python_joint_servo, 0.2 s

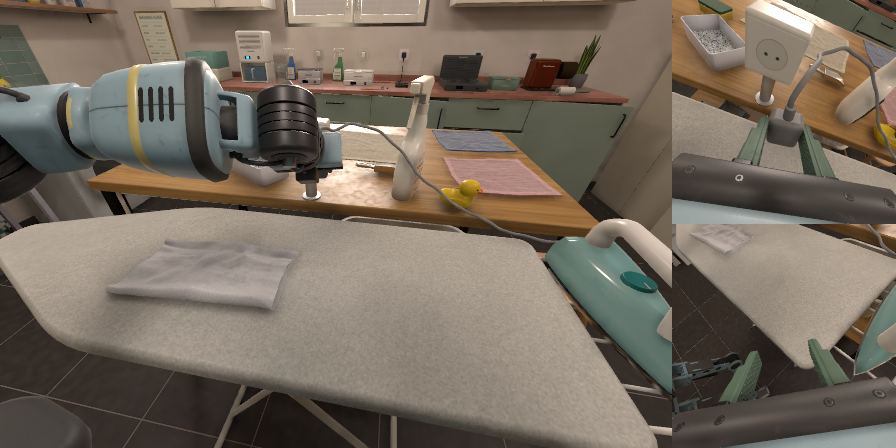R joints 84 88 -35 131 -60 65 -22, 395 -266 1088, 30 65 -70, 91 -42 -1, 60. L joints 143 42 -105 106 -126 77 90, 646 238 1114, 79 20 -58, 30 -95 8, 38. Torso joints 400. Camera 199 31 1322, 77 29 -57, 35 -94 0
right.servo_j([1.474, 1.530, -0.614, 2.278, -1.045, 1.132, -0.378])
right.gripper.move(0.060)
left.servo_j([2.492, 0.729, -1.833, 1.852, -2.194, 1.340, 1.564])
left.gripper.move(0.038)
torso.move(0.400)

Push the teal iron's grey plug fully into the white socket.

right.servo_j([1.468, 1.532, -0.619, 2.279, -1.047, 1.126, -0.382])
left.servo_j([2.484, 0.822, -1.900, 1.896, -2.383, 1.230, 1.533])
left.gripper.move(0.028)
torso.move(0.402)
